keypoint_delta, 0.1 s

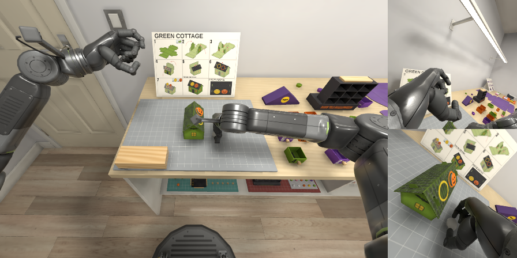R 89 473 378, -2 100 -1, 2 1 100, 17, tips 17 21 107, 18 63 108, 7 43 67, -10 40 59, -21 40 53. L -134 173 406, 94 34 -1, -18 47 -86, 26, tips 17 -19 107, 16 -76 107, 7 -43 75, -10 -40 66, -22 -40 59. Base. Head 0 45. Camera 492, 0 76 65, 100 0 0

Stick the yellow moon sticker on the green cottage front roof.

R510478508472497503473499473t500502498i500495498m500501498r500501499l500500500 L500500500501498504499502497t500500500i500501500m500500500r500500500l500500500 B500500500 E500500
